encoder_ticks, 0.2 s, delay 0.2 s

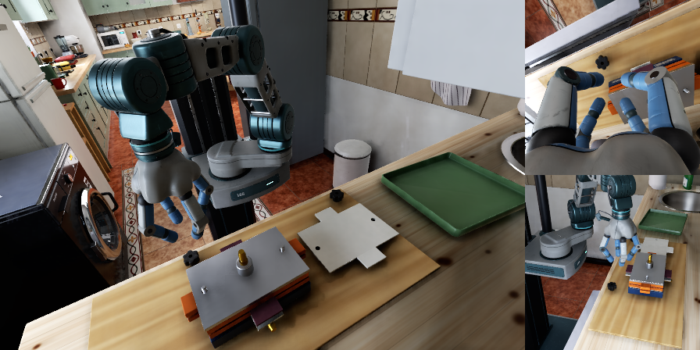R joints -58 110 24 70 0 85 -74, 412 -198 148, 0 0 -100, 93 38 0, 44, tips 0 -32 157, 32 0 157, 0 32 157, -32 0 157. Torso joints 584. Base. Camera 798 -184 484, -76 31 -58, 45 89 -11
1389,3300,2321,2848,2046,3020,1204,44,0,-32,157,32,0,157,0,32,157,-32,0,157,584,0,0,2048

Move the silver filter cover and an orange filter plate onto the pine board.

1423,3102,2362,2763,2143,3065,1471,44,0,-31,157,31,0,157,0,32,157,-31,0,157,584,0,0,2048
